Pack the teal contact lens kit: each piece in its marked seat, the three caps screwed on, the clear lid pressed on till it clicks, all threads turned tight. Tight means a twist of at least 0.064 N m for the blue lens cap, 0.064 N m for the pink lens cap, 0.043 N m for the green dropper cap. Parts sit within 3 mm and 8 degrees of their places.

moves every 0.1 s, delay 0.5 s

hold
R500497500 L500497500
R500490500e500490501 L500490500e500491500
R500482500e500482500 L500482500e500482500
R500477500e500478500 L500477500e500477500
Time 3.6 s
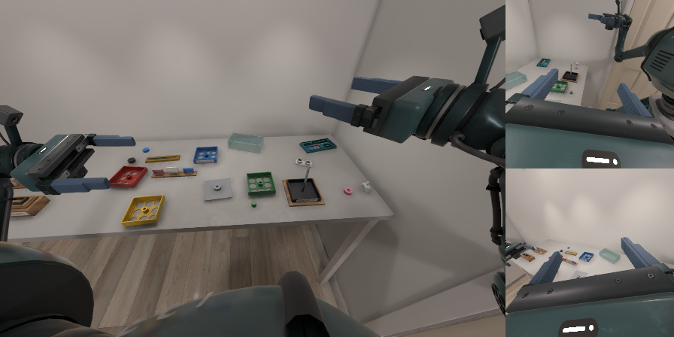C541 R533526328440507580580492560110e606582264 L434554317599507511510506401110e388597252 E512541

R500478500e500478500 L500478500e500478500
R500482500e500481498 L500482500e501480499
R500491500e500490497 L500491500e501488498
hold
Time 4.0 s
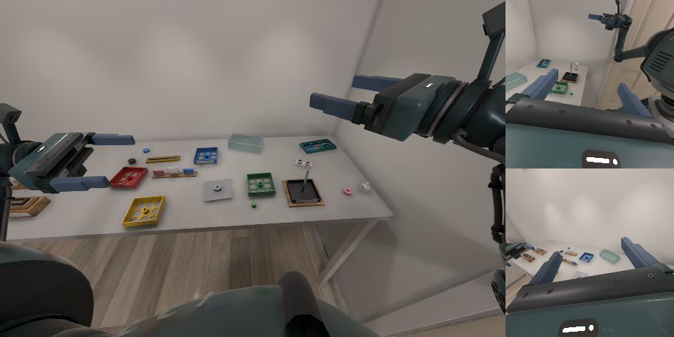C541 R533525328440507580580492560110e606583264 L434554317599507511511506401110e388598252 E512541

hold
hold
hold
hold
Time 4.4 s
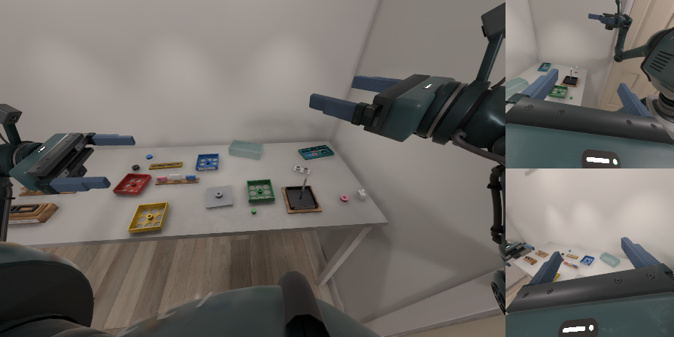C541 R533526328440507580580492560110e606583264 L434554317599507511510506401110e388597253 E512541

B503502504
B511507514
B522514527
B533521539
B541527549
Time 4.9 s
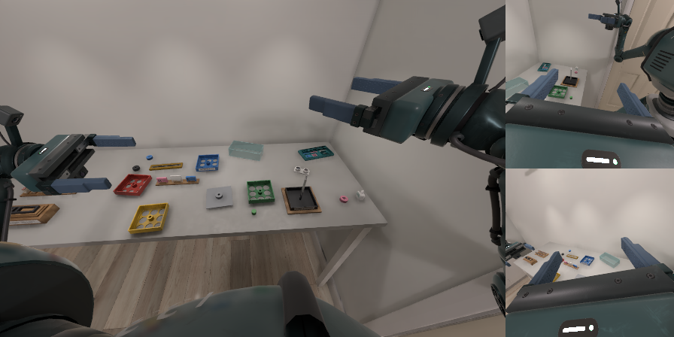C541 R533526328440507580580492560110e606582264 L434555317599507511510506401110e388597252 E512541

B547532557
B552536563
B555538567
B555538567
